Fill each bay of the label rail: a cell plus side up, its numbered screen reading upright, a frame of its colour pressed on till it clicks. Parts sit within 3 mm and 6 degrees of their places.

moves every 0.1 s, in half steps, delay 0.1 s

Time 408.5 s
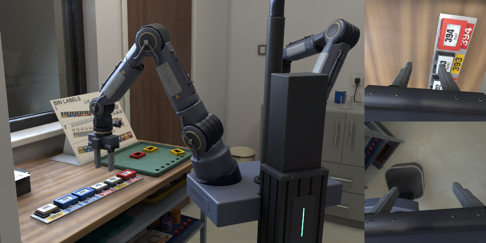C512 R608574656500600500594500535110e641493589 L429614577500600500584500446053e476497551

L532500606502498500500
L530498604502498500500e500508551
L530498606500498500500
L530498606500498500500
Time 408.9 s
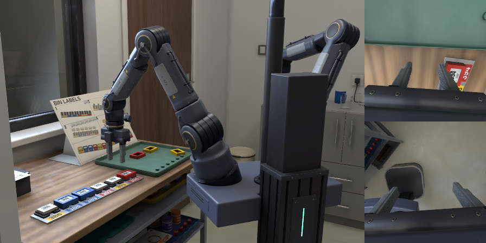C512 R608574656500600500594500535110e641493589 L436614600500600500585500448053e475499560

L530498604502498500500
L532500604502498500500
L531500602500498500500
L529500602500498500500
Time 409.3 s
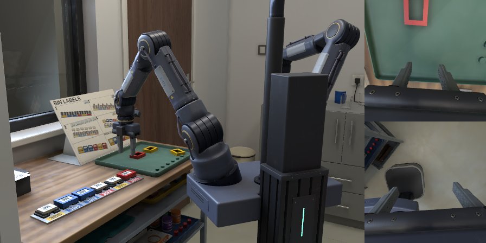C512 R608574656500600500594500535110e641493589 L443614623500600500586500449053e476502574

L528506595
L524512582502498500500
L518520563
L511522537
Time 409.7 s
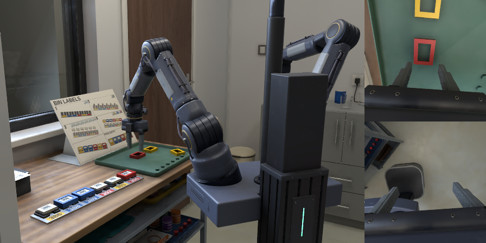C512 R608574656500600500594500535110e641493589 L449616643500600500587500451053e477508588

L505514517
hold
L500498498
hold
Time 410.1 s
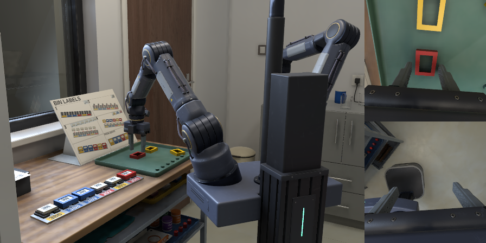C512 R608574656500600500594500535110e641493589 L450619647500600500587500450053e477511592

hold
hold
hold
L498498498
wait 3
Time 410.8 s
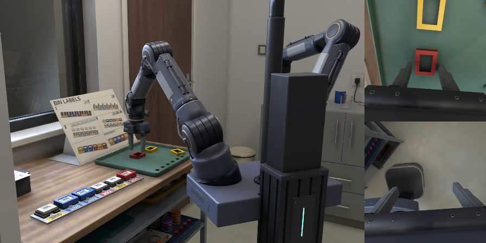C512 R608574656500600500594500535110e641493589 L449619647500600500587500450053e477511592

L500516498
L502534498
L502530498
L500514498500500500481
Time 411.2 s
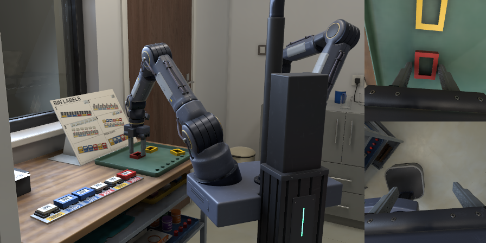C512 R608574656500600500594500535110e641493589 L450623647500600500587500450053e476513594

L501506496
hold
hold
hold
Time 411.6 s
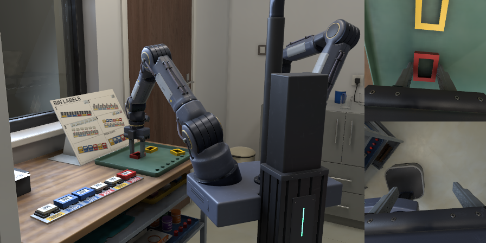C512 R608574656500600500594500535110e641493589 L450625647500600500587500451045e476514594

hold
L500494500
L500474500
L501454494
L497450475
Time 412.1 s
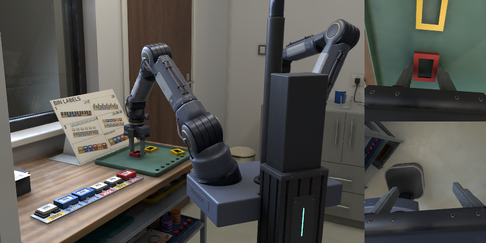C512 R608574656500600500594500535110e641493589 L449621647500600500587500450045e476513594

L491458451
L483474423
L479490402500502500500
L477498391
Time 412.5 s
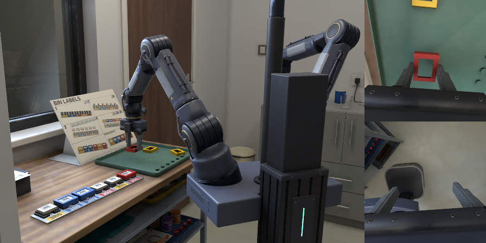C512 R608574656500600500594500535110e641493589 L447614634500600500587500450045e477506583

L476498385500504500500
L475498381
L475498381
L475500379498502500500
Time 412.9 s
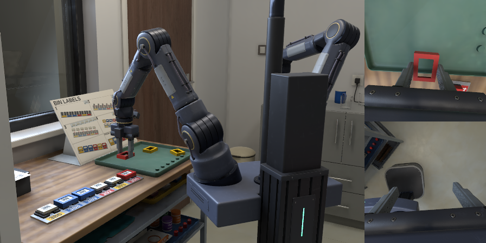C512 R608574656500600500594500535110e641493589 L441614609500600501586501448045e476500568

L475500381498504500500
L476498385
L476498383500502500500
L475498379500502500500
